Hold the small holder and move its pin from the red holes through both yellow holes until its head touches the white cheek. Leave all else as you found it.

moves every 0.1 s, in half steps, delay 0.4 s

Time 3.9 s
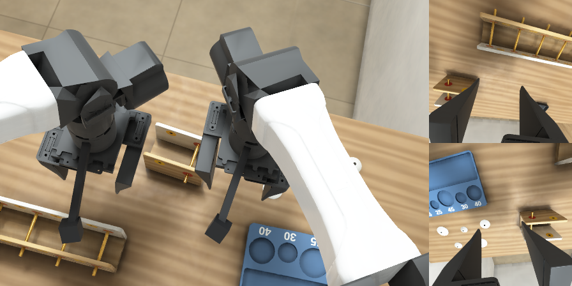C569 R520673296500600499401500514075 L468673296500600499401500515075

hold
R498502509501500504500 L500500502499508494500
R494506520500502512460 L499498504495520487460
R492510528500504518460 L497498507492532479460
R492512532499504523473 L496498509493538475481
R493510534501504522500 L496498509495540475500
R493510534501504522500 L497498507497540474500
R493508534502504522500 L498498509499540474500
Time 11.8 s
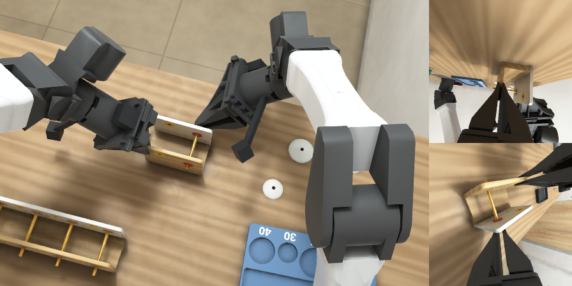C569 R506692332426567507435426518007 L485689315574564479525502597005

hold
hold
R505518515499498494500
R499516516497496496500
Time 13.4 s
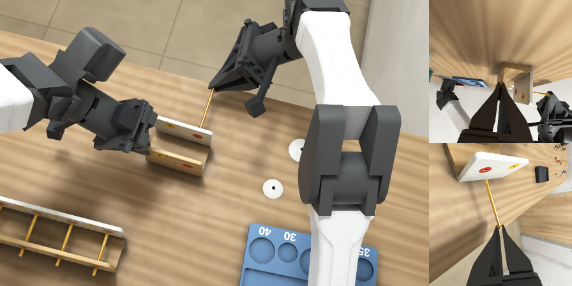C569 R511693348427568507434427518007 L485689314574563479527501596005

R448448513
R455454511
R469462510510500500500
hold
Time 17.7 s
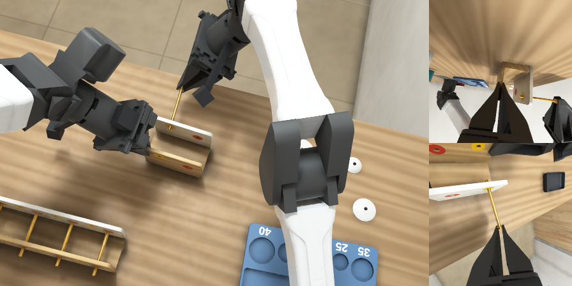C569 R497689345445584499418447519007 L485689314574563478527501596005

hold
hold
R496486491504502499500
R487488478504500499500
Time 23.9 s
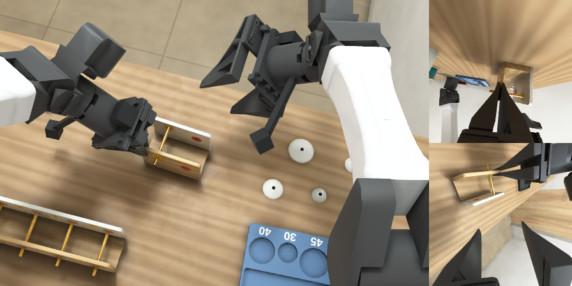C569 R512670332429566523434426512075 L485689315574563475528505596005

L486512493493498507500
L491500498498500500525
L493498497500500500500
hold
L493500497
L492494500
L484478503502500498500
L473460508501500496500
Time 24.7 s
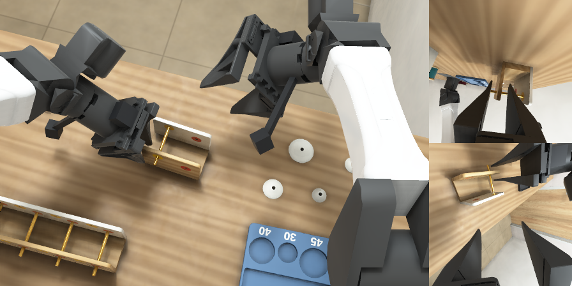C569 R512670332429566523434426512075 L484689315574562475528505596030

L464446514503500495500
L459436519503500495540
L456430523505500495540
L454426524505498495538
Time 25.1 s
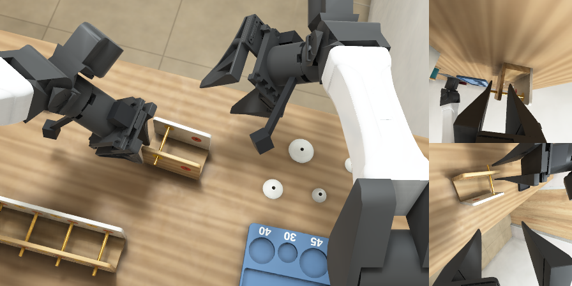C569 R512670332429566523434426512075 L483688315574563475528505596030

L453424522
L457428519
L470446512503500495500
L485466507
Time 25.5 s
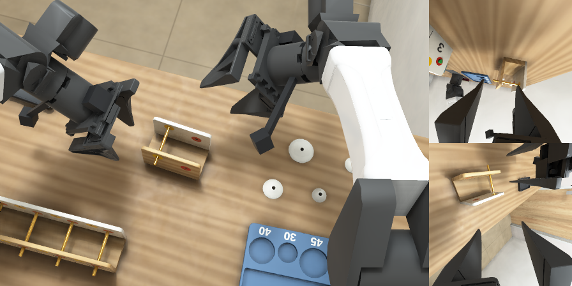C569 R512670332429566523434426512075 L475680317574562476527505596069

hold
hold
hold
hold
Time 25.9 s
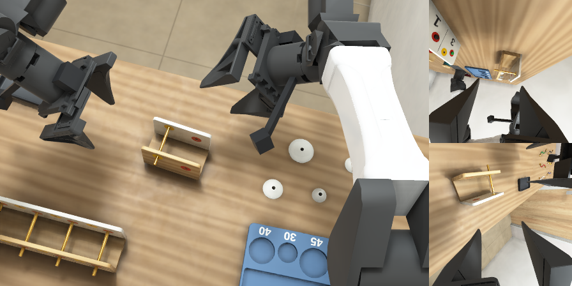C569 R512670332429566523434426512075 L469672320575562477527504596075

hold
hold
hold
hold
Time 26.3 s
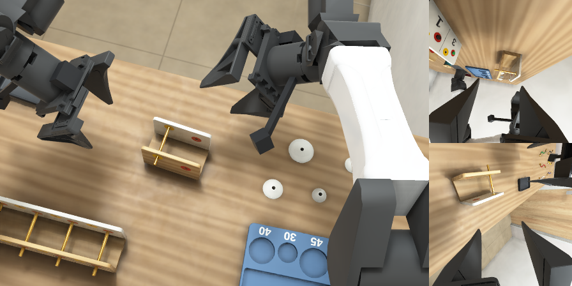C569 R512670332429566523434426512075 L468672320575562476527504596075

hold
hold
hold
hold
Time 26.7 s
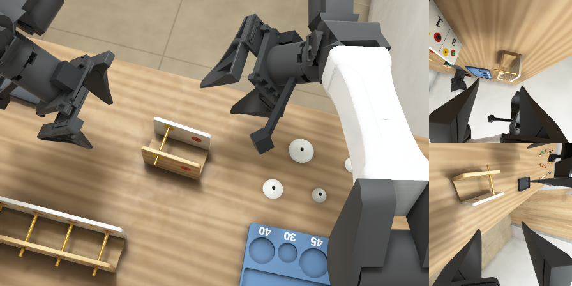C569 R512670332429566523434426512075 L468672320575562476527504596075

done
